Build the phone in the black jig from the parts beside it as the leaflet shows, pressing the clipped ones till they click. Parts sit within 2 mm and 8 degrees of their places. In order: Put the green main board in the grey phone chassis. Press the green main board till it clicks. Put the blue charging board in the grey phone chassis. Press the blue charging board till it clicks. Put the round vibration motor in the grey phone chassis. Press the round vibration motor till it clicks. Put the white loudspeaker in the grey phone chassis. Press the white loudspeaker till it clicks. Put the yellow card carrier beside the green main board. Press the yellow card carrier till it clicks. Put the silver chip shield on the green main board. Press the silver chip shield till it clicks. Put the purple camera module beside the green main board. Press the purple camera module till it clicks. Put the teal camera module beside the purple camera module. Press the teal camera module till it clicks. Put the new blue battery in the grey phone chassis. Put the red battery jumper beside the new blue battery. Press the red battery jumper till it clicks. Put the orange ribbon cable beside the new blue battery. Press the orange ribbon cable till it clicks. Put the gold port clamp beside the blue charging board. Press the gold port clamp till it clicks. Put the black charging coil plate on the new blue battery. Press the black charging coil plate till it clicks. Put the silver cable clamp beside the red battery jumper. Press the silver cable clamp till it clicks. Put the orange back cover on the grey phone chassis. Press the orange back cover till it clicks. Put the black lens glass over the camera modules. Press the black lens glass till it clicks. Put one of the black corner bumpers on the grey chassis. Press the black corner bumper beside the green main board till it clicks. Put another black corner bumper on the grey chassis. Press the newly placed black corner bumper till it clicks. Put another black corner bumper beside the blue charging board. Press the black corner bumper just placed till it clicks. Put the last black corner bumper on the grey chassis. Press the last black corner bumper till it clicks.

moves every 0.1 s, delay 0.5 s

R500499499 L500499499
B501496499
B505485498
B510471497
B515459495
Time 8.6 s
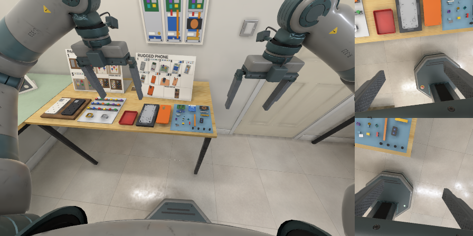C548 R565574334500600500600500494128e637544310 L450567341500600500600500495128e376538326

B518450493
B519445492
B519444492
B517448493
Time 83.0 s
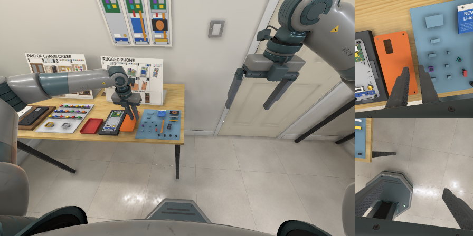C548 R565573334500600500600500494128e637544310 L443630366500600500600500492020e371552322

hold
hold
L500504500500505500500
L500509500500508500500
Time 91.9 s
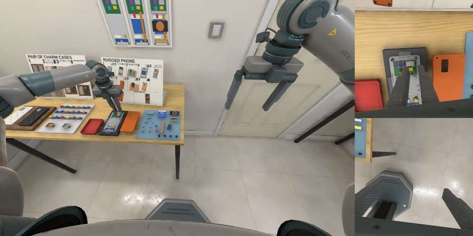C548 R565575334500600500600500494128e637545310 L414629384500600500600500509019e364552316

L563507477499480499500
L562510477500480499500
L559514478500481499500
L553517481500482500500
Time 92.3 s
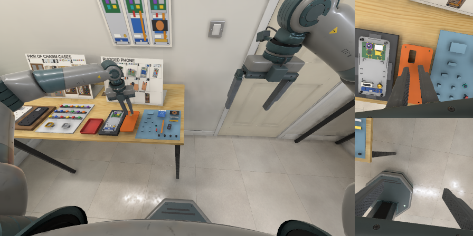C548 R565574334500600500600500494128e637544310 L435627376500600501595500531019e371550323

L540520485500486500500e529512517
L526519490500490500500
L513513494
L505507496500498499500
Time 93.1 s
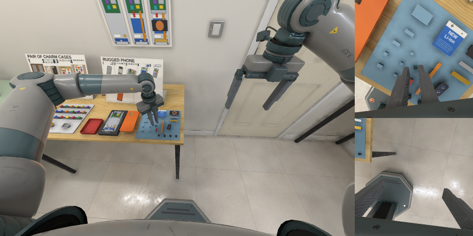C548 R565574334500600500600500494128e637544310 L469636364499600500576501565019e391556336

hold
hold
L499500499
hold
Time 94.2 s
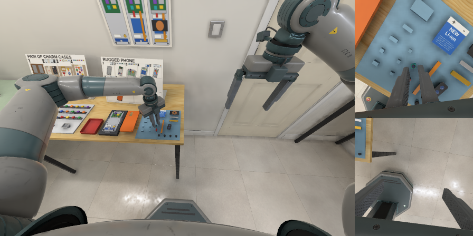C548 R565574334500600500600500494128e637544310 L470638364500600500576500565019e390557336

hold
L500499499501500500497
L500499499500500500496
L500499499500500500497
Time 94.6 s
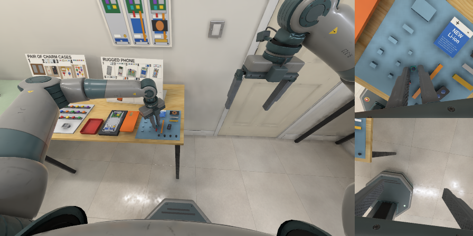C548 R565574334500600500600500494128e637544310 L469642364500600500575500567019e391559335

hold
L500499500500500500497
hold
hold
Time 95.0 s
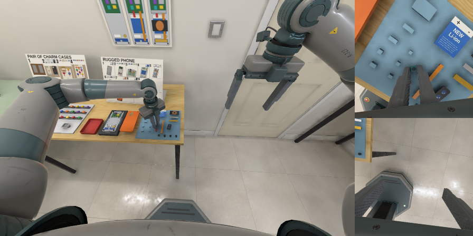C548 R565574334500600500600500494128e637544310 L469642364500600500575500567015e391559335

L499496499
L499492499
L499488499
L498486499
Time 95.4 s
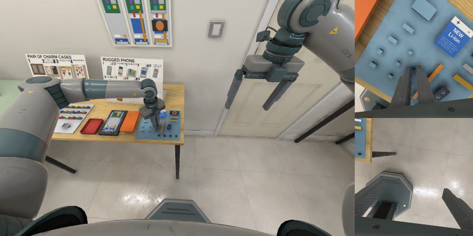C548 R565574334500600500600500494128e637544310 L470642364500600500575500567012e391559335

L491483501500503500500
L481479504500506500500
L465478508500511500500
L452479511500515500500
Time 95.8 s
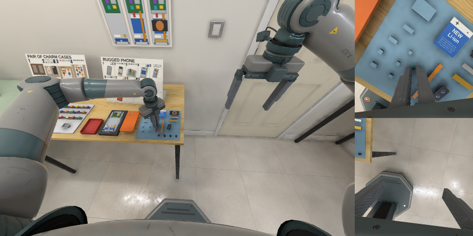C548 R565574334500600500600500494128e637544310 L469640364500600500575500567012e391558335

L442482514500518500500
L438485515500519500500e465489475
L437489515500519500500
L437492516500519500500
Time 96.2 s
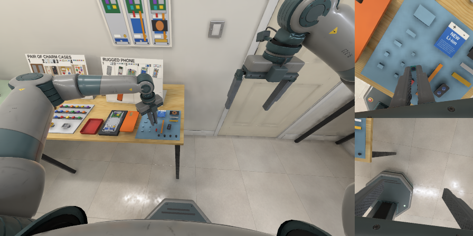C548 R565574334500600500600500494128e637544310 L464634365500600500578500562012e386555333

L437493516500520500500
L436495516500520501500
L436498515501520501500
L437502515501520501500
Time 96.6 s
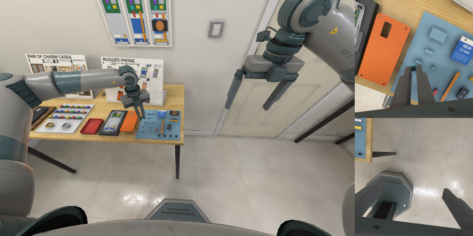C548 R565574334500600500600500494128e637544310 L444629371500600500590500544012e373551324

L440506514500520501500e484502482
L445510513500519501500e488502486
L458514510500515501500
L472516507501510500500
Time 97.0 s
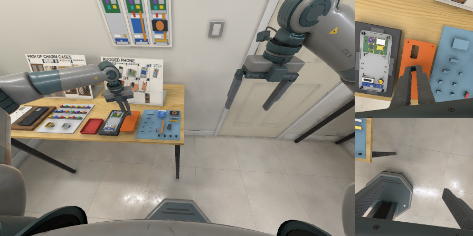C548 R565574334500600500600500494128e637544310 L423627377501600500598499522012e364551316

L486511503
hold
L499501499500501501500
hold
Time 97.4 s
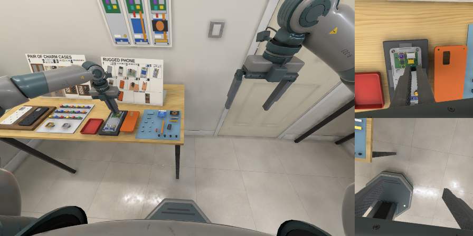C548 R565574334500600500600500494128e637544310 L404630381501600499600499500012e359551310

hold
L501499499
L501499499501500500500
L501499499501500500494
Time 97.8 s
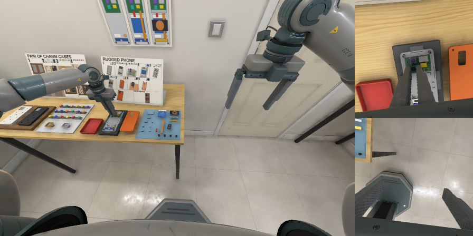C548 R565574334500600500600500494128e637544310 L401633382501600500600499496012e358552309

L501502499501500500494
L501505499500499500494
L501506499
L501505499
L501503499
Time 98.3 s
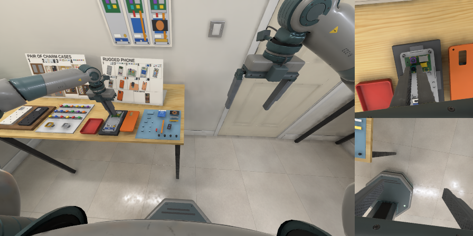C548 R565574334500600500600500494128e637544310 L401633382500600500600500496012e358552309

L501501499500500500514
L501499499500500500506
L501499499
hold
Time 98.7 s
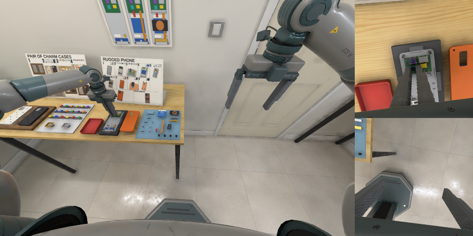C548 R565574334500600500600500494128e637544310 L401635382500600500600500496011e359553310

hold
L500495499
L500491499
L501491500
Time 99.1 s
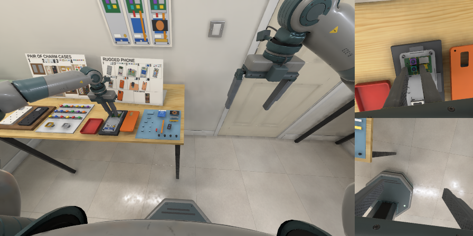C548 R565574334500600500600500494128e637544310 L401636382500600500600500496017e359554310

L501494500
hold
hold
L500499499501500500483
hold
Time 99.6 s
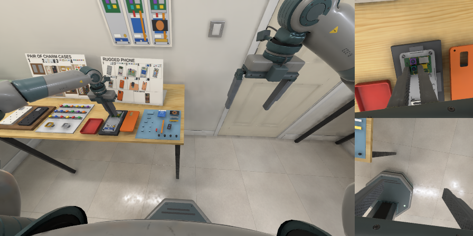C548 R565574334500600500600500494128e637544310 L401634382500600500600500496017e359553309

hold
hold
hold
L501501499
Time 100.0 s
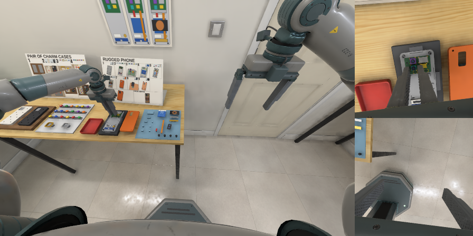C548 R565574334500600500600500494128e637544310 L401634383500600500600500496014e359553310

L500504499
L500507499
L500508499
L501506500
hold
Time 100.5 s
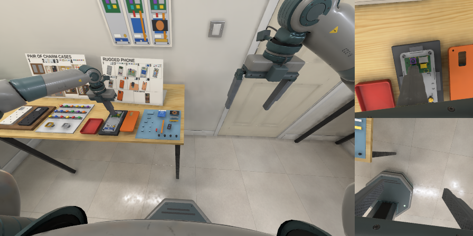C548 R565574334500600500600500494128e637544310 L401634383500600501600500496000e358553309

L501503499
L500500499
hold
hold
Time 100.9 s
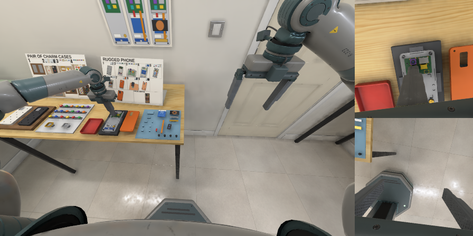C548 R565574334500600500600500494128e637544310 L401635383500600501600500496000e358554310

hold
L501496499
L502491499
L511483500
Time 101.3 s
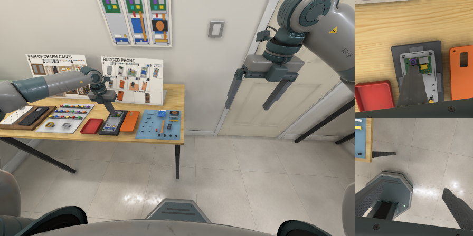C548 R565574334500600500600500494128e637544310 L401635383500600501600500496000e359554310

L523477501500501500540
L540478503500501500540
L554482505500501500540e526490530
L564487506500500500520e532493534
L568491506500500500500
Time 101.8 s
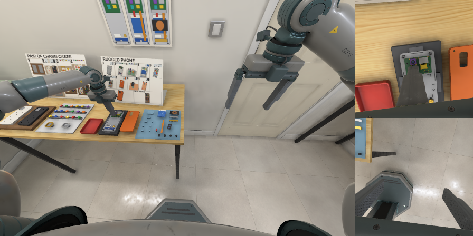C548 R565574334500600500600500494128e637544310 L401634383500600501600500496000e359553309

L569495505
L569497505
L569500505
L568502505
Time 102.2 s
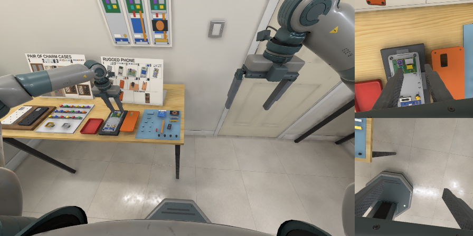C548 R565574334500600500600500494128e637544310 L415628384500600501600500495057e365550317

L568506505500501500500
L567508505e553504530
L564512505
L559515505
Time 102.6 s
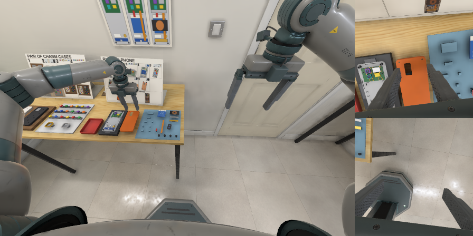C548 R565574334500600500600500494128e637544310 L438626386500600500600500496057e379550328

L545519503
L530519502
L514514500
hold
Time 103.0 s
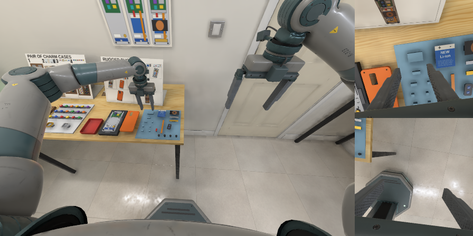C548 R565574334500600500600500494128e637544310 L460629388500600500600500495057e395551338

L501501499
hold
hold
L499504499
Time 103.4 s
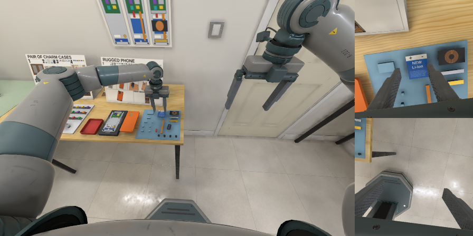C548 R565574334500600500600500494128e637544310 L475635389499600500600501495057e405555342

L499509500
L499510499
L500507499
hold
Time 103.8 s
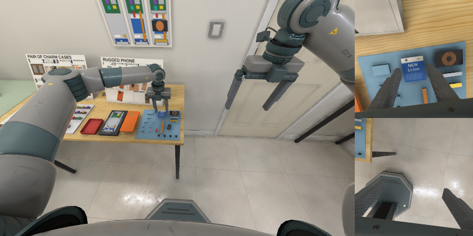C548 R565574334500600500600500494128e637544310 L476636389500600500600500495057e406556342

hold
L499499499
L499499499500500500497
hold
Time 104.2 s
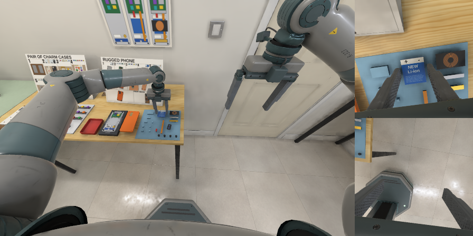C548 R565574334500600500600500494128e637544310 L476639389500600500600500495057e406558342

L499499499500500500497
hold
L500499499500500500497
hold
L500499499500500500497
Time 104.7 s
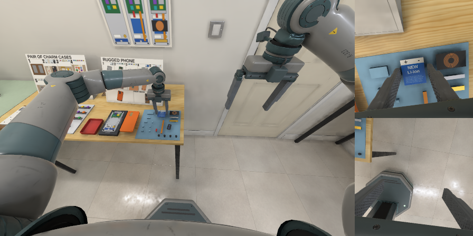C548 R565574334500600500600500494128e637544310 L476639389500600500600500495054e406558342

hold
L499497499
L499493499
L494486498
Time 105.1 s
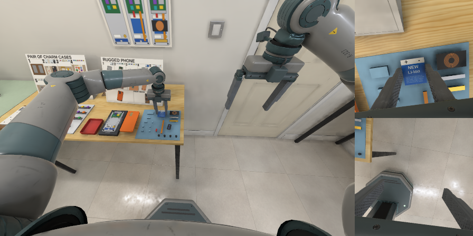C548 R565574334500600500600500494128e637544310 L476639389500600500600500495050e406558342

L485479496
L470476492
L455477488
L443480485
L437484483
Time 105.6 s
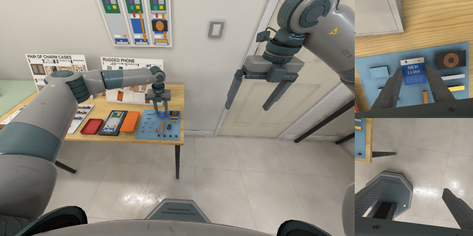C548 R565574334500600500600500494128e637544310 L476638389500600500600500495050e406557342

L434489482
L434492482e449493467
L433494482499499500500
L434496482
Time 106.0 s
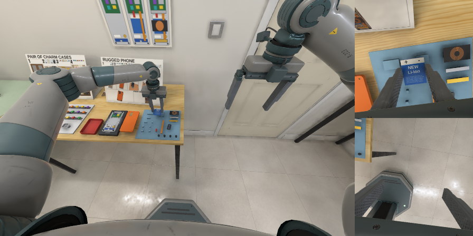C548 R565574333500600500600500494128e637544310 L465631387500600501600500495050e393553337

L434498482
L434501482
L435505482
L438509483
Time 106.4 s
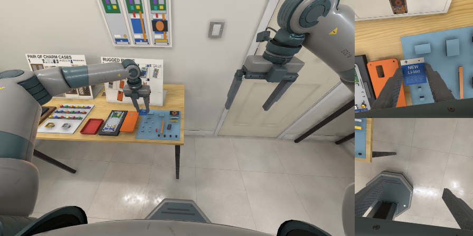C548 R565574334500600500600500494128e637544310 L444627382500600501600500495050e376550326

L448514486
L463517490
L478515493
L490509496
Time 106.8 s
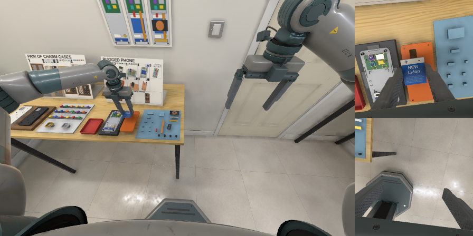C548 R565574334500600500600500494128e637544310 L421627376500600500600500496050e361550313

hold
hold
hold
hold
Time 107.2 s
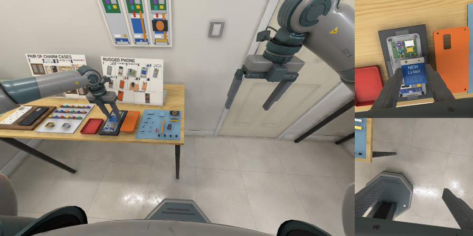C548 R565574334500600500600500494128e637544310 L405632372501600500600499496050e354553304

hold
hold
L502498499
hold
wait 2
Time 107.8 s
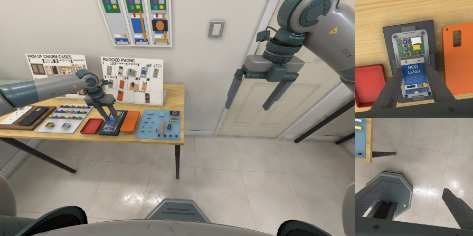C548 R565574334500600500600500494128e637544310 L403634372500600500600500496050e354553303

hold
L500502499501501500490
L500506499501502500490e502499503
L500507499500502500490
L500506499500501500500
hold
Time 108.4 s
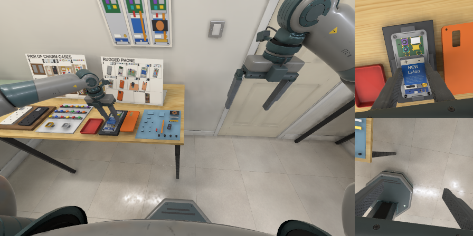C548 R565574334500600500600500494128e637544310 L403634372500600500600500496050e354553303

L500501499500500500514
L500501499500500500506
hold
hold
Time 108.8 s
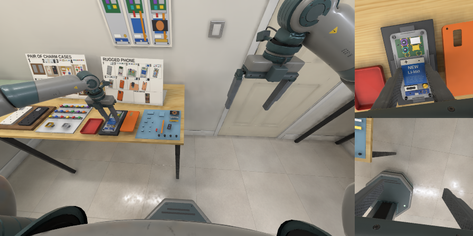C548 R565574334500600500600500494128e637544310 L403636372500600500600500494049e354553304

L501498499
L501494498
L501491498
L500492498
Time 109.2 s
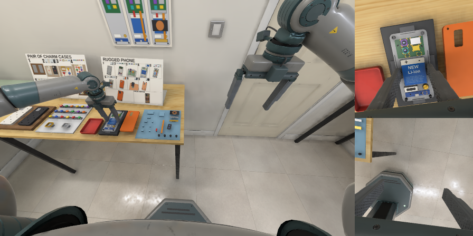C548 R565574334500600500600500494128e637544310 L403637372500600500600500494055e354553304

L500495497
hold
hold
hold
L500499499500500500460
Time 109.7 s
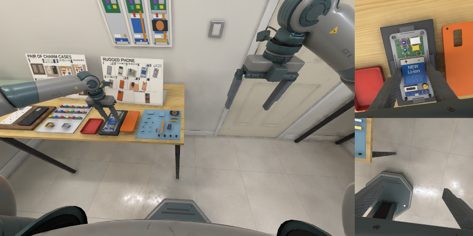C548 R565574334500600500600500494128e637544310 L403635371500600500600500494055e354552303

L500499499500500500460
L500499499500500500471
hold
L501500499
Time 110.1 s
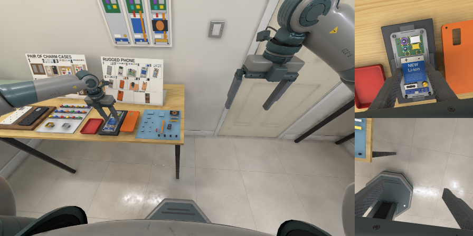C548 R565574334500600500600500494128e637544310 L403634371500600500600500494055e354552303

L501503499
L501505499
L500505499
L500504499
